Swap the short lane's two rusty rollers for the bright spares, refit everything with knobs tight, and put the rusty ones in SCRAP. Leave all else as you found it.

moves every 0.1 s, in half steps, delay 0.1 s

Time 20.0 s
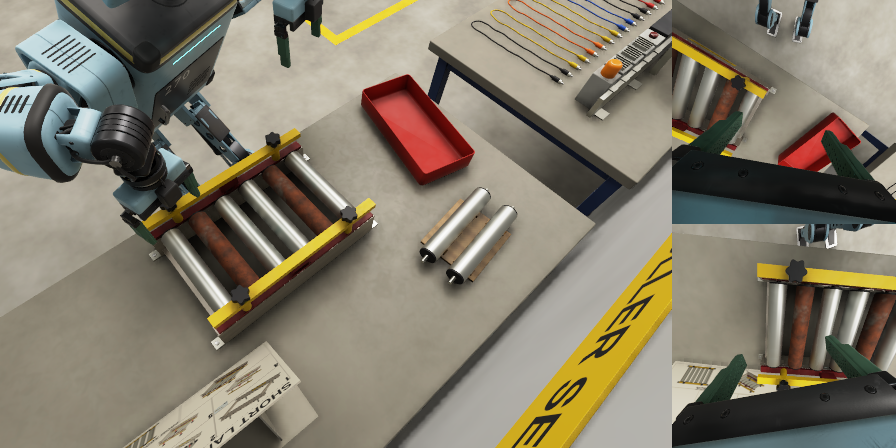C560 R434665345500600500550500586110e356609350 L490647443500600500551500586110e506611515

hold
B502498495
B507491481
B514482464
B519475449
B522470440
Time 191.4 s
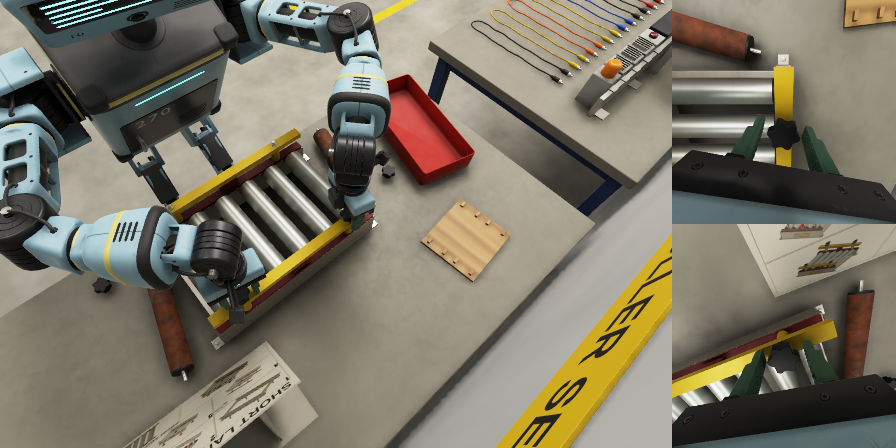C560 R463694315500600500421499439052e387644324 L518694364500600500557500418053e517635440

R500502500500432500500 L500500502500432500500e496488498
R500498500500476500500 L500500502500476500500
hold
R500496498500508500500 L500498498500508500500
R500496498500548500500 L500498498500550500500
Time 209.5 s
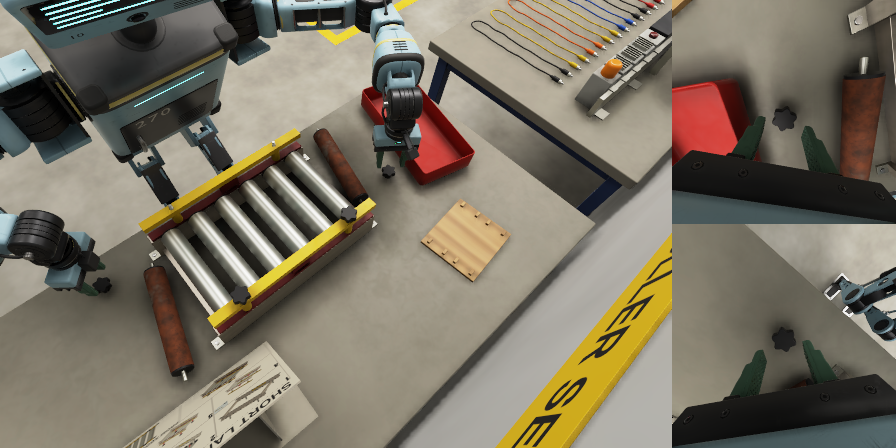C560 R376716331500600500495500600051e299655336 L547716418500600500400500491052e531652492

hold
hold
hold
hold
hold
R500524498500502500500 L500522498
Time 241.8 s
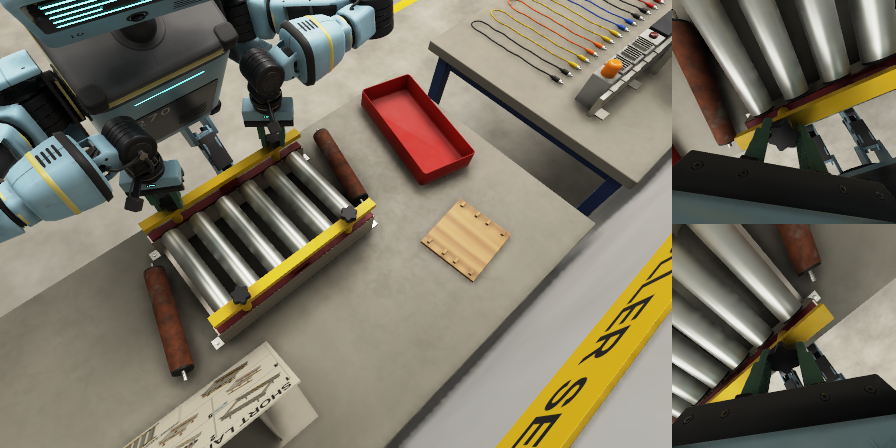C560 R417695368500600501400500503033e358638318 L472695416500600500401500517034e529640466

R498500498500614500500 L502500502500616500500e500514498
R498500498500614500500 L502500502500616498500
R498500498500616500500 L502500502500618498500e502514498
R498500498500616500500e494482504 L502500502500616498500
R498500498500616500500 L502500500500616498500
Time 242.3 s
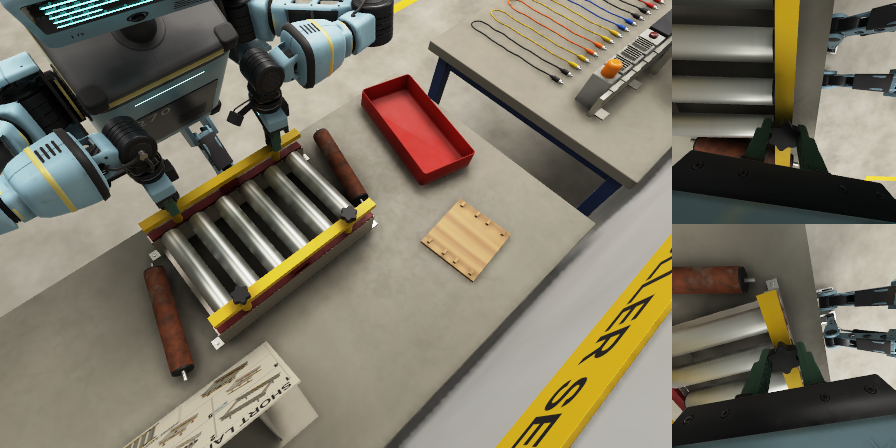C560 R417695368500600500456500590033e358633319 L471695416500600500470500595034e530644466

R498500498500614500500e496480506 L502500500500616498500e502512498
R498500498500614500500 L502500500500616498500
R498500498500616500500 L502500500500618500500e500512498
R498500498500616500500 L502500500500616500500
R498500498500614500500e496478508 L502500498500616500500
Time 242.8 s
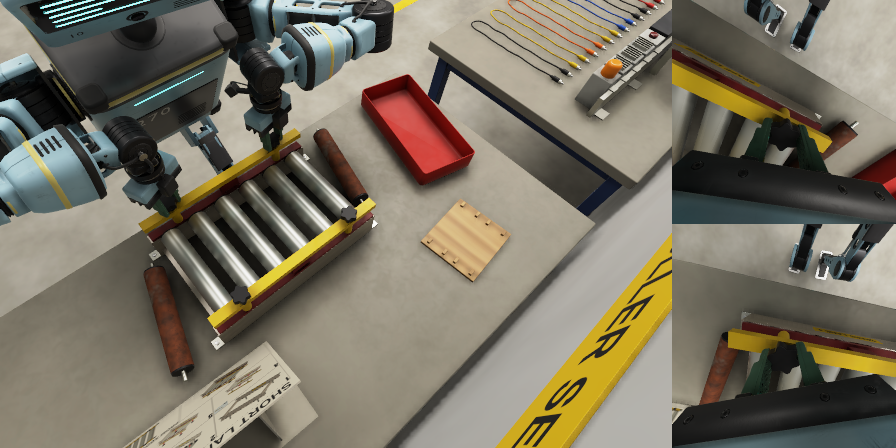C560 R417695368500600500559500581033e357628320 L471695416500600500572500570034e530648465

R498500498500616500500 L502500498500618500500e500508498
R498502498500610500500 L502500498500610500500
R498502498500570500500 L502500498500570500500
R498502500500530500500 L500500498500532500500
hold
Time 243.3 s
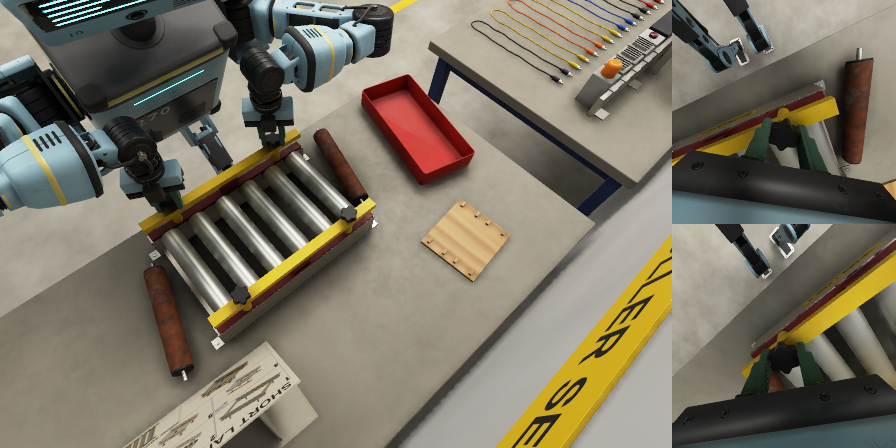C560 R417695368500600500597500525033e357625322 L472695416500600500600500507034e530650465

hold
R498500498500510500518 L500500498500508500518
hold
hold
R500500500
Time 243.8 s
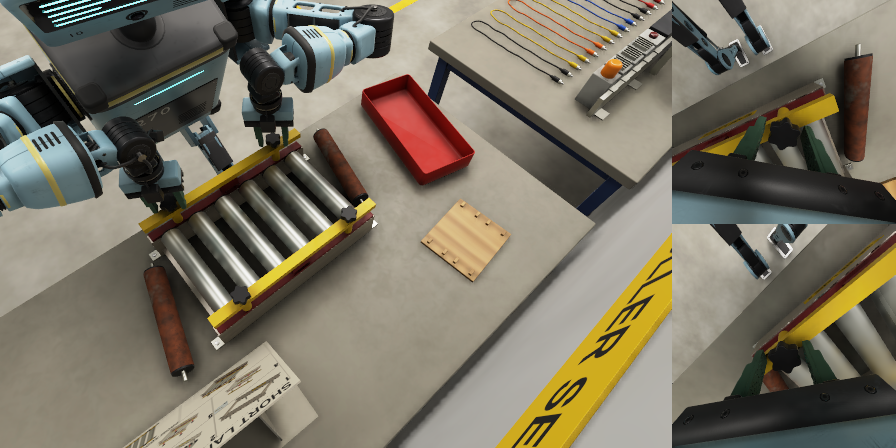C560 R417695367500600500598500521051e357625322 L472695416500600500600500504052e530650464

R500498500 L500498500
R500486500 L500484500
R500470500 L500470500
R500464502 L500464500
R500464498e490496502 L502464502
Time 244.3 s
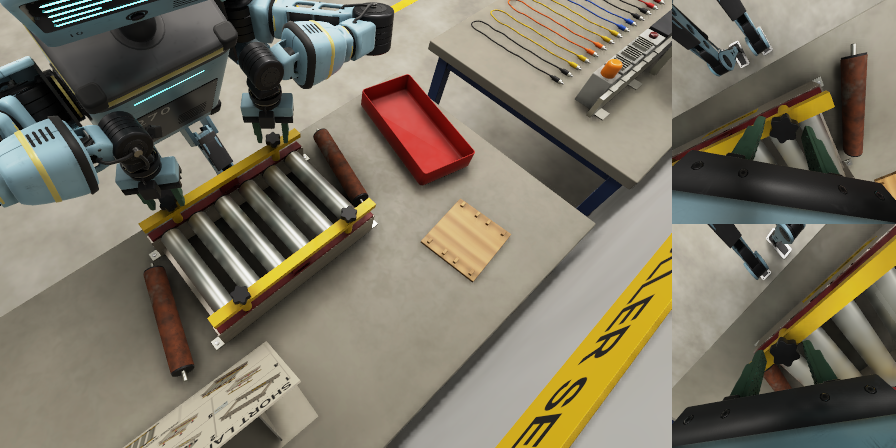C560 R417691367501600500598499520051e356623322 L472691416500600500600500503052e530648464

R498474482500496500500e482516494 L514470508500496500500
R494488462500492500506e472524492 L530480516500488500506
R492504434500488500500e458534490 L552494528500480500500
R488520414500486502500e450540490 L572506538500474500500
R486534402500484502500 L584518546500472500500
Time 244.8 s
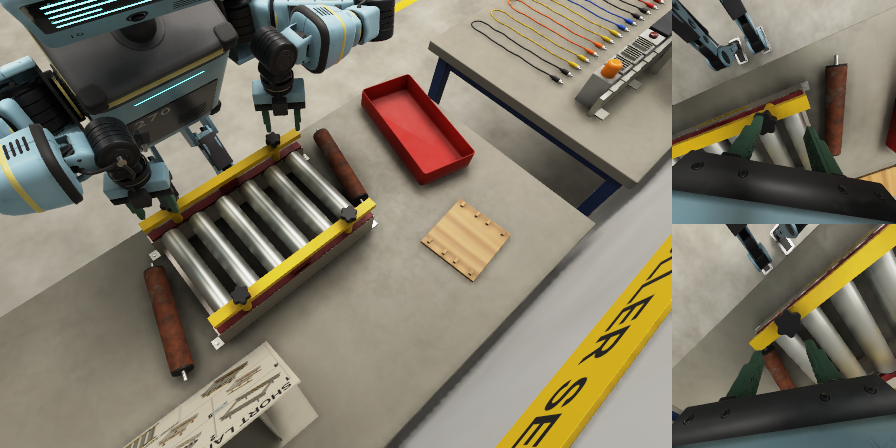C560 R415688354500600501596500528057e346630320 L483686422500600500599500517058e532647478

R484542398500482500500 L588528548500468500500e498522614
R484548398498482500500 L586540548500468498500e490520610
R486552406498482500500 L580546544500470498500
R490550428498486500500 L564554534500478500500
R494546452498492500500 L542558524500486500500
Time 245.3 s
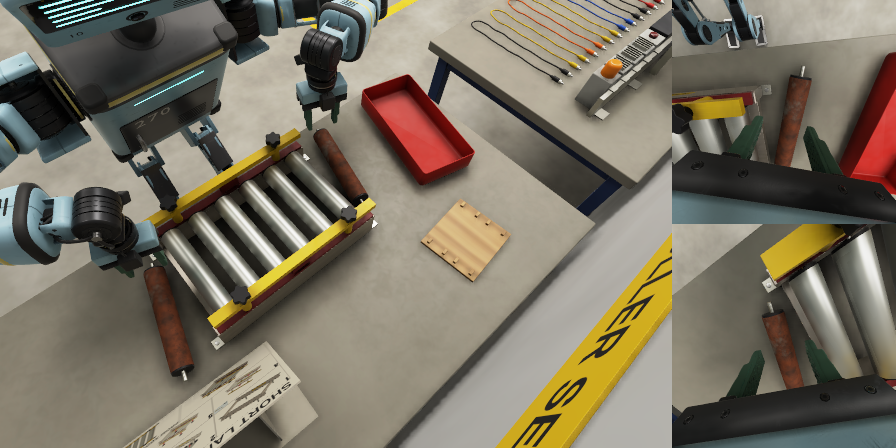C560 R411701329500600501590500543057e335641319 L504697434500600500591500542058e529654505

R498542476500496500500 L522558512500492498500
R500540492 L506552504
R500534498 L500546500
R500528500 L500540498
R500516502 L500524498
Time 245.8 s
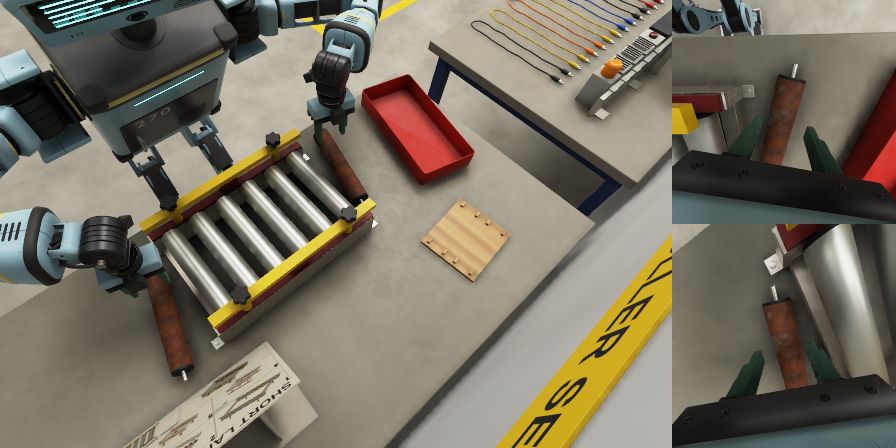C560 R411711325500600501590500545057e335645319 L507710436500600500589500546058e528658509

hold
hold
hold
hold
R516502470e514492498 L514502470
R532508440 L528508440e516504444
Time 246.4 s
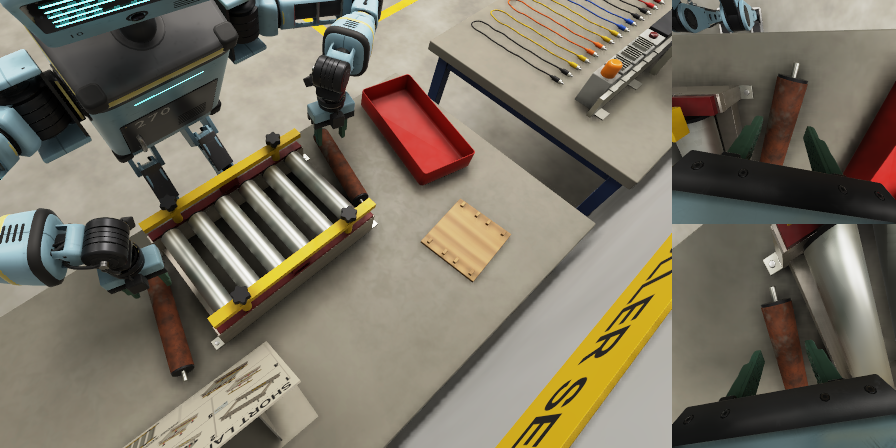C560 R412712323500600500590500545057e336645319 L508712433501600500589500545058e529659507

R536518434498500500500 L532518434500502502500e514504440
R528526448 L526528446
R516540472 L514542470
R506552490 L504552490
R500554500 L500554500
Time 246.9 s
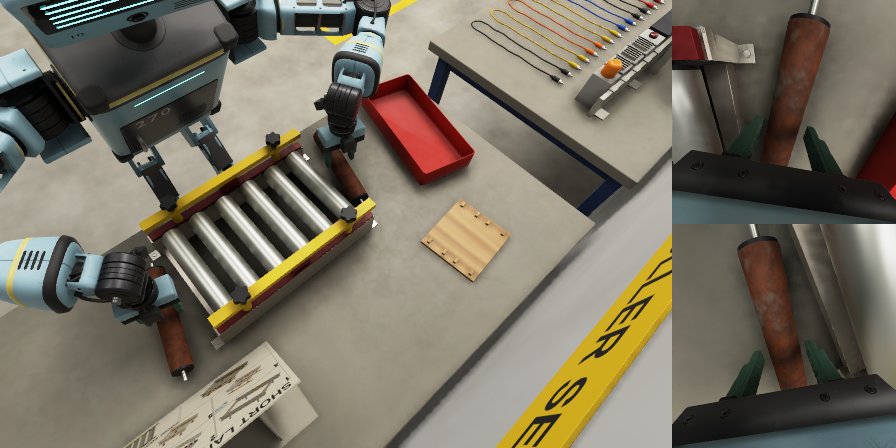C560 R418721312500600500589500545057e344648317 L513721422499600500589501545058e531663496

R500546500 L500546502
R500528500500498498500 L500528500
hold
R500500500500500500500
R500498500500500500479 L500498500500500500479
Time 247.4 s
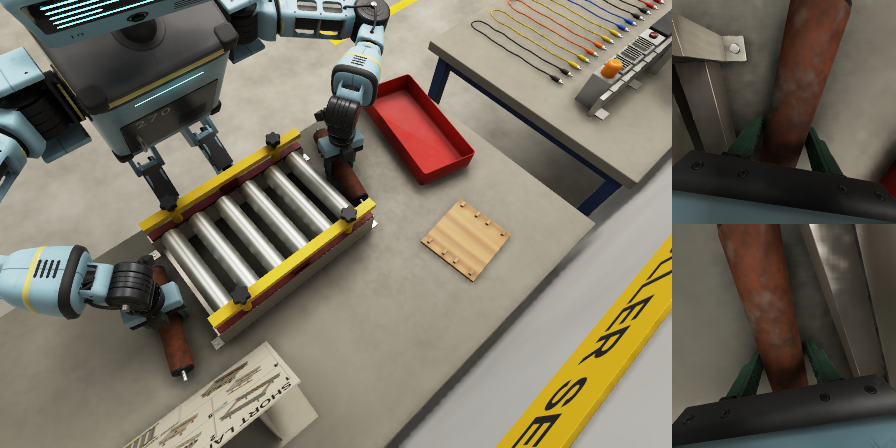C560 R418727312500600500589500545057e344651317 L513727422500600500589500545058e530665496

hold
hold
L500500500
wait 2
R500476502 L500476500
R500448502 L502452502500496500500
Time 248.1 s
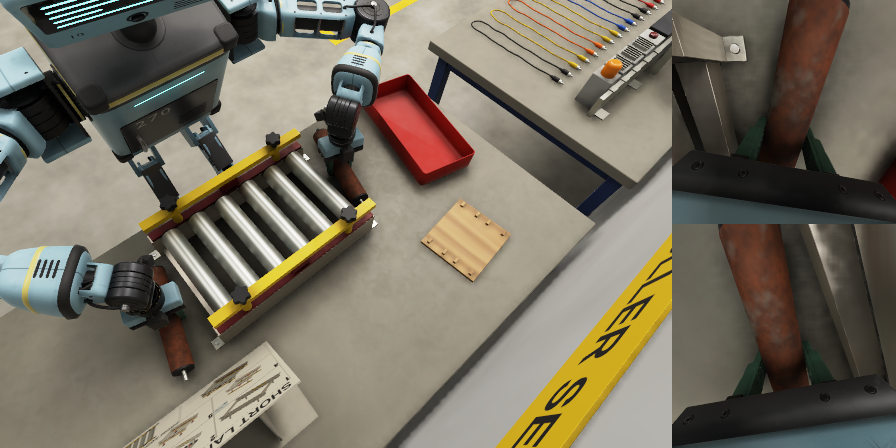C560 R418727312501600500589500545047e344651317 L513727422499600500589501545047e531665496

R500426500e494468502 L514436508500478500500
R498418500 L528436518500458500500
R500416500 L542444526500438500500
R500422500 L550456532500424500500
R500436500 L554466534500418500500e490484540
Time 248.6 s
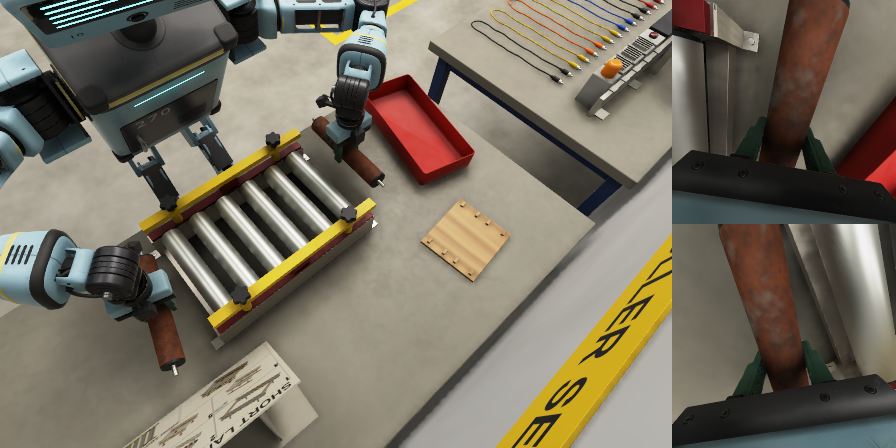C560 R418707312501600500589500545047e341643318 L521712426499600500566501575047e529659503

R500452500 L554468534500418498500e490484538
R502474500 L552472534502420498500e492486530
R500492502 L554476534502418500500e492490528
L554476534500418500500
R500494500 L554476536500418500500
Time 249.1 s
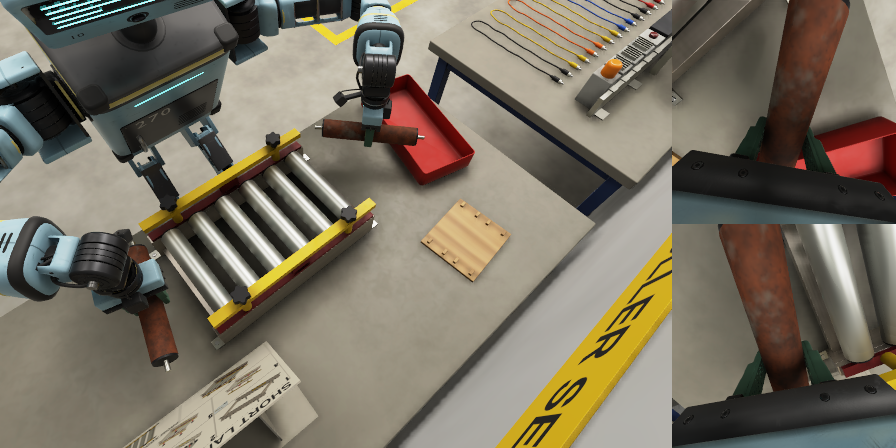C560 R418699312500600500589500545047e341641318 L535705435499600500493500600047e527656512

L554480536500420500500
L554484536500418498500
L554484534500418498500
L556484536500420500500
L558486538500418500500
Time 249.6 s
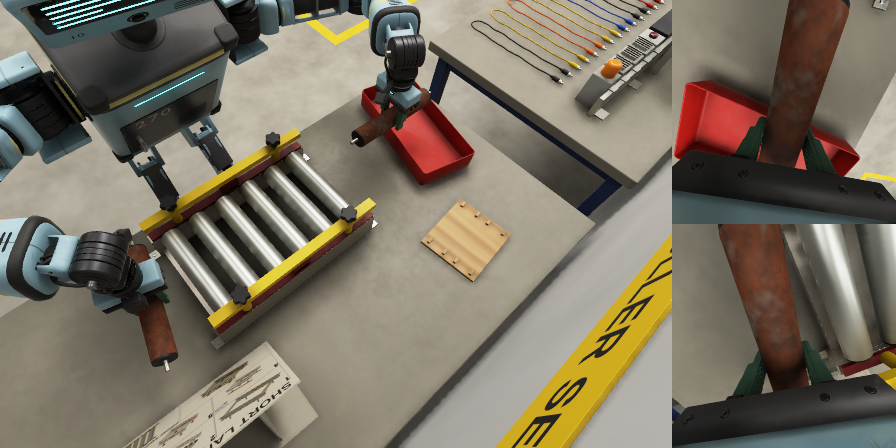C560 R418699312501600500589500545047e341641318 L551701445500600500424500565047e525656517

L558488538500418500500
L560490538500418500500e500490504
L560492538502418498500
L560494538502422498500
L556498536500428500500
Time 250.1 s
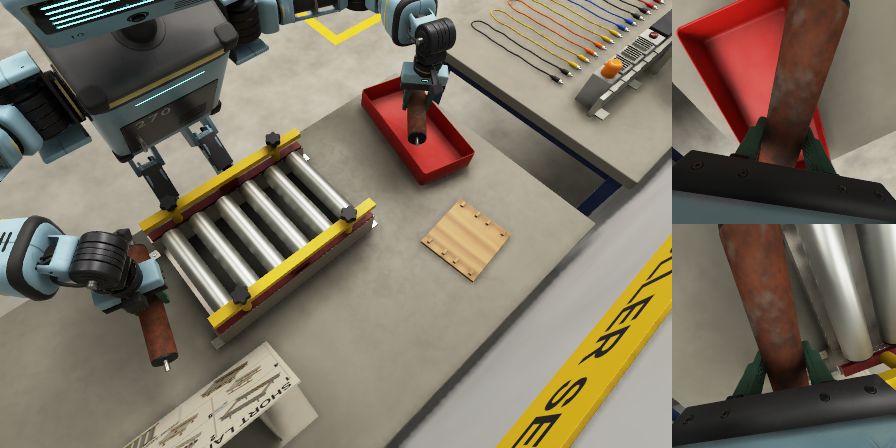C560 R418699312501600500589500545047e341641318 L567699456500600500400500492047e524655518

L546500530500444500500
L532500522500460498500
L516498510500480498500
hold
L500496500500500500500
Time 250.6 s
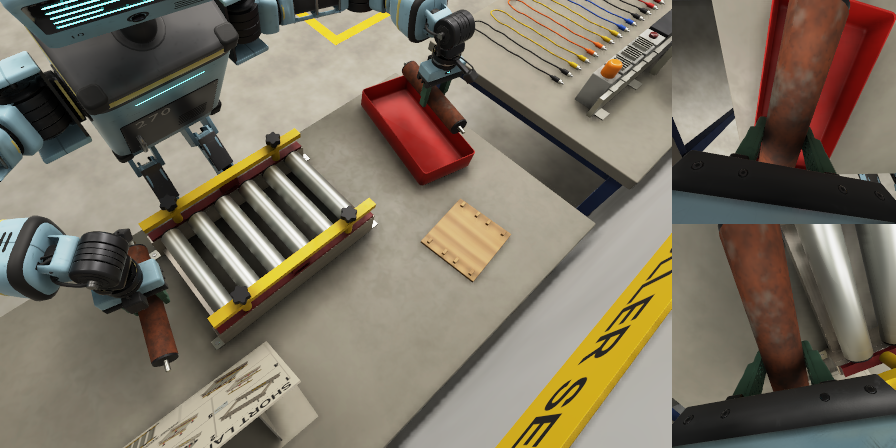C560 R418699312500600500589500545047e341641318 L576700462500600500411500454047e525655517

hold
hold
L498496500
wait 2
L498512500
L496528498
L496542498
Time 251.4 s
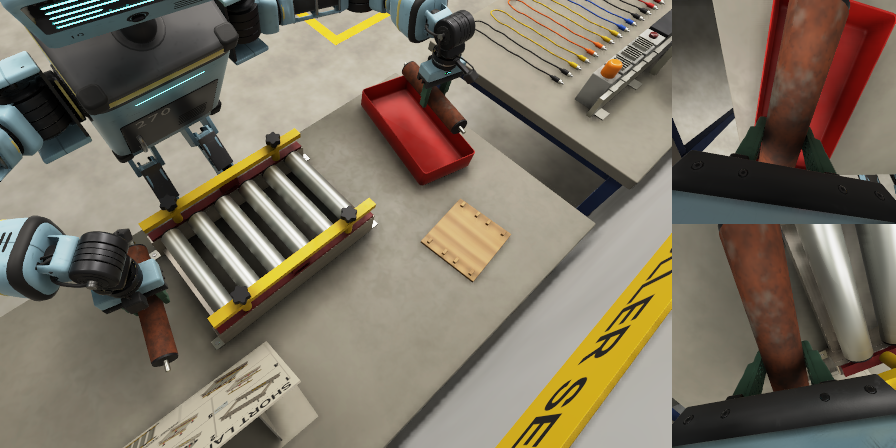C560 R418699312501600500589500545047e341641318 L576702461500600500411500454047e525656517

L496548498500500498500
L498558498
L498564500
L500560500
L500550502
